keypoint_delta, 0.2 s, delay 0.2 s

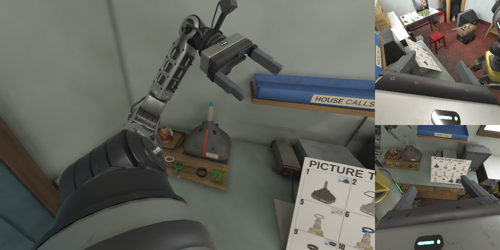R 229 -43 -185, 27 55 79, 95 -26 -14, 110. L 146 70 296, 62 41 -67, -79 33 -52, 103. Base. Head 66 31. Camera 546, 0 51 86, 100 0 0

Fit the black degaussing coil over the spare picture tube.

R500500500500499500500499500 L444553530565508548493532555 B500500500
